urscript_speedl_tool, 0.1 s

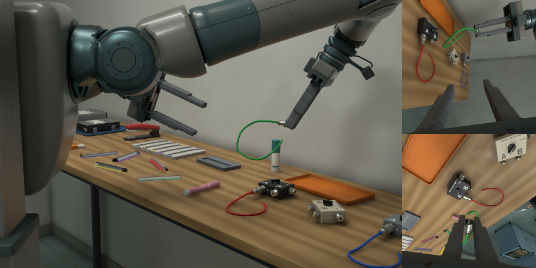R 221 241 1319, -50 86 10, -34 -9 -94, 17. L -12 222 1277, 85 34 -39, 32 -94 -11, 60. Camera 1218, 0 20 98, 100 0 0

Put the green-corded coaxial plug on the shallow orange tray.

speedl(in_tool([0.077, -0.071, -0.062, 0.52, 0.01, 0.84]), a=5) # right
rq_move(255) # right
speedl(in_tool([0.000, 0.000, 0.000, 0.00, 0.00, 0.00]), a=5) # left
rq_move(136) # left
